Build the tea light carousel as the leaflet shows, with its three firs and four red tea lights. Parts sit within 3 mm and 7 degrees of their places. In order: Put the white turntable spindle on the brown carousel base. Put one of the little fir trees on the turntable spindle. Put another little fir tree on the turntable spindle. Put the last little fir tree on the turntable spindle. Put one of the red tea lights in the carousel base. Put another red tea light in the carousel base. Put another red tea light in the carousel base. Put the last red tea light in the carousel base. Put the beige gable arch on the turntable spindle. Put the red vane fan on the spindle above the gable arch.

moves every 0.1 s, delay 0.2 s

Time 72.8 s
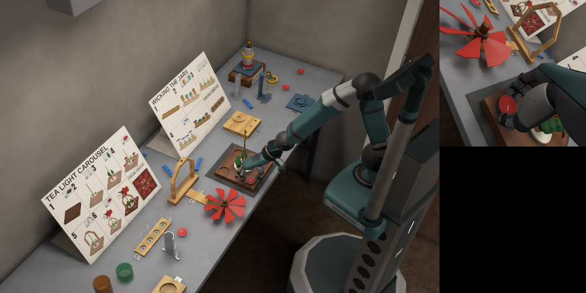C544 R534861576498600500400498506031t515525624i524571625m506571625e623744574

Rt500499500i500501500m500501500
Rt500497500i500503500m500503500
Rt500495500i500505500m500505500
Rt500493500i500506500m500506500
Rt501492500i500503500m500504500
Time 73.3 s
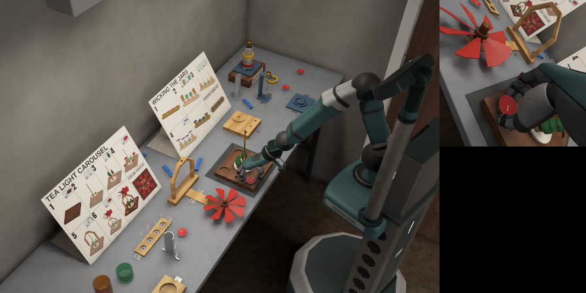C544 R533861576498600500400498506035t514523624i524573625m506573625e623744574

Rt501493500
Rt501497500
Rt500501500i499500500
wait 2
R504492502t500498500i500502500m500502500
R509482505500501501500
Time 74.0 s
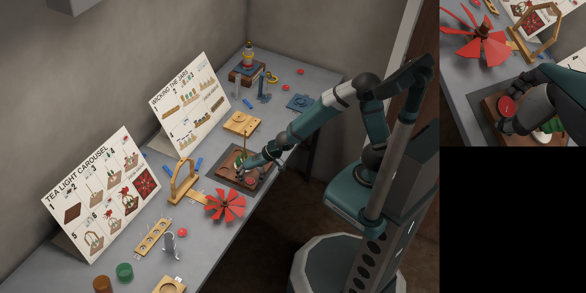C544 R534861576498600500400498506047t515516624i524577625m506578626e623744574

R517472511500503502500
R522466519500505502500
R525465528500508502500
R526469536500510503500
R526475542501512503500
